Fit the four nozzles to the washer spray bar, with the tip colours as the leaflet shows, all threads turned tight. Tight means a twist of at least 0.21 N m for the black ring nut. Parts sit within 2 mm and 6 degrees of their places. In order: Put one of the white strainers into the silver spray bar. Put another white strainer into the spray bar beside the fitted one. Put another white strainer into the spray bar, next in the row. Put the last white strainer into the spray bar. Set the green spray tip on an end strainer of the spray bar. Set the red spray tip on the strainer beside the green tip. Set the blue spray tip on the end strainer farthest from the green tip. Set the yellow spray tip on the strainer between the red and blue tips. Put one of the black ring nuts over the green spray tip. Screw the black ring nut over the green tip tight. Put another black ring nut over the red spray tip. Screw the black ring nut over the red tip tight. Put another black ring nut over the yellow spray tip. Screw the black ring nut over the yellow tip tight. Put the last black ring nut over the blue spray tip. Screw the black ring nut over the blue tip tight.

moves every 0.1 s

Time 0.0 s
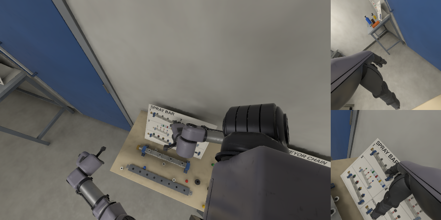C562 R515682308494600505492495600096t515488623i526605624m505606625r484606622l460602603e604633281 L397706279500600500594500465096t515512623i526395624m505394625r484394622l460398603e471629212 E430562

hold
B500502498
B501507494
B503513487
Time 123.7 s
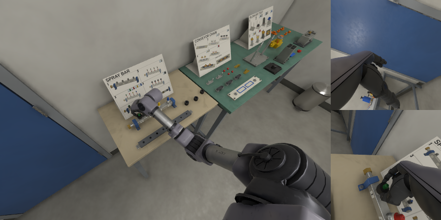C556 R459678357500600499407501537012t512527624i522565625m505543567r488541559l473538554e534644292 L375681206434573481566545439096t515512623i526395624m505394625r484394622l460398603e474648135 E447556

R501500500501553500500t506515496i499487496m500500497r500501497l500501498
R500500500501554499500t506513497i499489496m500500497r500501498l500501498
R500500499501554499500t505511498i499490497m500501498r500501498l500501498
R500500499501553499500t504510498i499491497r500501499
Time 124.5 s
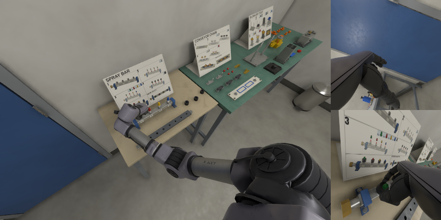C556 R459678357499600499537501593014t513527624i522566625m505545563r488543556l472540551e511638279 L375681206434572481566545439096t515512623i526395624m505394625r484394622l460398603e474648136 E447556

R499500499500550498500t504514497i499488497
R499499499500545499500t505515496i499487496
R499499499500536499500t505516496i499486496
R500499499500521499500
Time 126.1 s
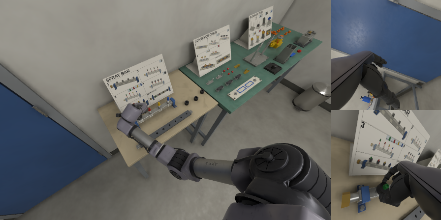C556 R459678357501600500496500600018t514524624i522569625m505545562r488543556l472540551e518643277 L375681206434573481566545439096t515512623i526395624m505394625r484394622l460398603e474648135 E447556

R500500501500446501500t500499500m500499503r500499502l500499502
R499500501500445501500t501499500m500499506r500499505l500499504
R498500501499445501500r500498506l500499504
R498500501499446500500m500500506r500498506l500499505
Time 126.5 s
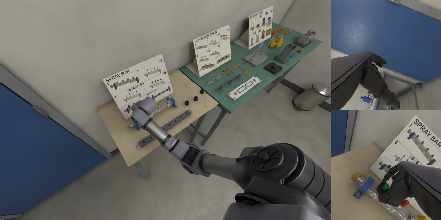C556 R459678357501600501425501566018t514523624i522569625m505544567r488541560l473539554e531646284 L375681206434573482566545439096t515512623i526395624m505394625r484394622l460398603e474648135 E447556

R498500501499447501500m500500505r500499505l500499504
R498500500498446501500i500501500m500499505l500499503
R499499500498446500500r500500502l500499502
R499499500498447500500m500500502
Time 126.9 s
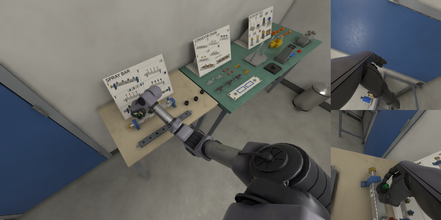C556 R458678357501600501400501494018t515523624i523570625m505543573r489540565l473538559e533639300 L375681206434572482566545439096t515512623i526395624m505394625r484394622l460398603e474648135 E447556

R499499500498447500500r500500501
R499499499498449500500
R499499499498457500500
R499499498498466500500
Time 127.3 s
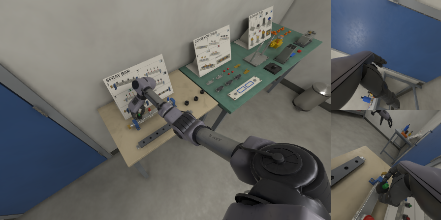C556 R457684357500600501429501430019t515523624i523570625m505544574r489540566l473537559e518628311 L373687206433572482565545439096t515512623i526395624m505394625r484394622l460398603e472654135 E447556

R499499498498476500500
R500499499499489499500
R500499499500497499500
hold
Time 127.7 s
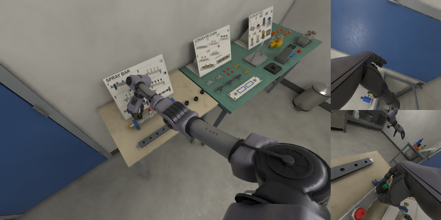C556 R457684356500600500446500416019t515523624i523570625m505544574r489540566l473537559e510617314 L374687206434572482566545439096t515512623i526395624m505394625r484394622l460398603e472654135 E447556

hold
hold
R500500500500505500500t500501500i500499500
R500500501500511500500t500504500i499496500
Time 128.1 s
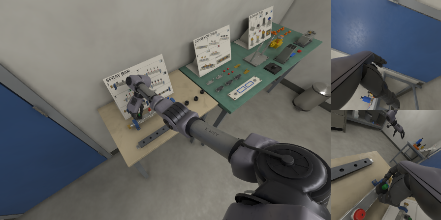C556 R457684356500600500444500417019t515523624i523570625m505544574r489540566l473537559e510619314 L373686206434572482566545439096t515512623i526395624m505394625r484394622l460398603e472654135 E447556

R502501500500519500500
R501500501500526500500t501502500i500498500
R501501500500537500500t502511497i499490497m500500498r500500498l500501499
R501501500500548501500t503520494i499482493m500500497r500500497l500500497
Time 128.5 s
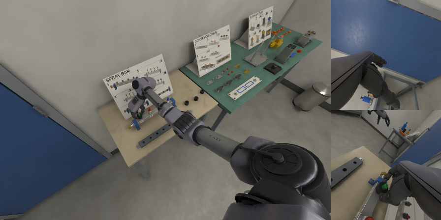C556 R458678358501600500417501444015t514525624i522566625m505544574r489540566l473537559e523628310 L375681206434573482566545439096t515512623i526395624m505394625r484394622l460398603e474648135 E447556

R502501499500552501500t502522494i498481493m500500497
R502501500500553501500t504522494i499481494m500500497r500500497l500500498
R501500500501553501500i499481493m500500497r500500497l500500498
R501500499501552500500t507520494m500500497l500500498
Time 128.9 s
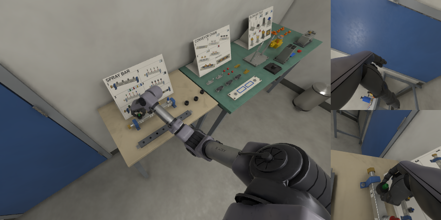C556 R459678358500600499402500519012t511528624i522565625m505544570r489540562l473538556e535642296 L375681206434573481566545439096t515512623i526395624m505394625r484394622l460398603e474648135 E447556

R500501499501552500500t507517495i499483494m500500497r500500497l500500498
R500501499501553500500t507514496i499486495m500500497l500501498
R500500499501553500500t506513497i499488496m500500497r500501497l500501498
R500501499501553499500m500500497l500501498
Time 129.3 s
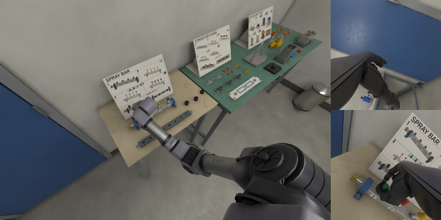C556 R459678357499600499443500582012t513527624i522566625m505544566r488541558l473538553e528647281 L375681206434572481566545439096t515512623i526395624m505394625r484394622l460398603e474648135 E447556

R499501498501552499500m500500497r500501498l500501498
R499500498501552499500m500501498r500501498
R499500498500553499500l500501499
R498500499500552498500i499487496m500501499r500501499l500501499
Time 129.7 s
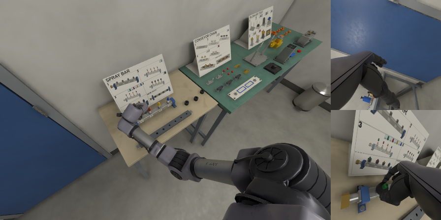C556 R460678357499600499518501598013t514527624i522566625m505545563r488542556l472539551e515641277 L375681206434572481566545439096t515512623i526395624m505394625r484394622l460398603e474648136 E447556

R498500499500552498500
R498500499500551499500
R498500499500545499500
R498500500500537499500
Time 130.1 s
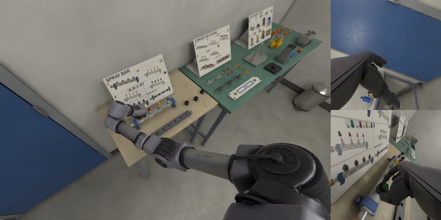C556 R459678356499600500579501561013t513527624i522566625m505545562r488543556l472540551e500627286 L375681206434572481566545439096t515512623i526395624m505394625r484394622l460398603e474648136 E447556

R499500500500521499500
hold
hold
hold
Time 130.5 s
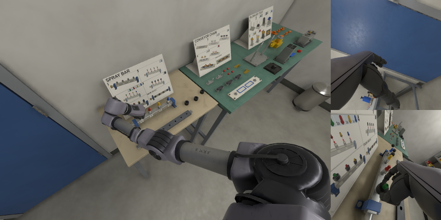C556 R459678356500600501589500546013t513527624i522566625m505545562r488543556l472540551e496620290 L375681206434572481566545439096t515512623i526395624m505394625r484394622l460398603e474648135 E447556

R500500501499487499500t504511497i499490497
R500500501499473499500t502504499i500496499
R500500501500459500500t500499500i500501500
R500500502500451500500
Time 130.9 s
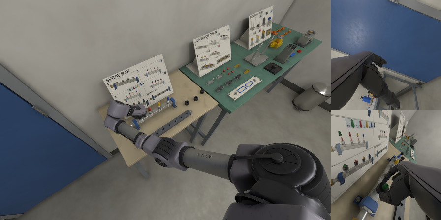C556 R459678356500600500575500567014t514526624i522567625m505545562r488543556l472540551e503631284 L375681206434573481566545439096t515512623i526395624m505394625r484394622l460398603e474648135 E447556

R500500501500446499500t499499500
R500500501500445499500i500501500
R501500501500445500500
R500500502501445500500
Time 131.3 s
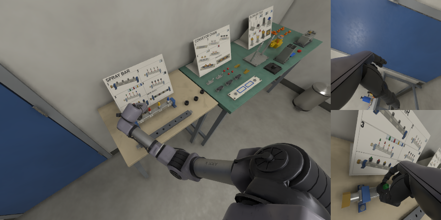C556 R459678357500600499507501600017t513525624i522569625m505545562r488543556l472540551e518643277 L375681206434573481566545439096t515512623i526395624m505394625r484394622l460398603e474648135 E447556

R499500502501445500500i500499500
R499500501500446500500t501499500m500499503r500499503l500499502
R499500501500445501500
R499500501500445501500t501499500r500499502
